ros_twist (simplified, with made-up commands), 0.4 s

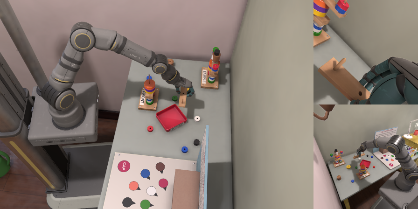R 578 58 902, 1 0 -100, 97 -24 1, 26, tips 13 18 105, 18 57 106, 3 58 105. Base. Camera 399 -717 1961, 4 56 -83, 100 -8 -1

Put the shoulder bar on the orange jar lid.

twist: {linear: {x: -0.164, y: 0.081, z: 0.126}, angular: {x: 0.00, y: 0.00, z: 0.02}}
gripper: {position: 0.012}
thumb: {thumb_x: 0.000, thumb_y: 0.000, thumb_z: 0.000}
index: {index_x: 0.000, index_y: 0.000, index_z: 0.000}
middle: {middle_x: 0.000, middle_y: 0.000, middle_z: 0.000}
cmd_vel: {linear: {x: 0.000, y: 0.000}, angular: {z: 0.000}}
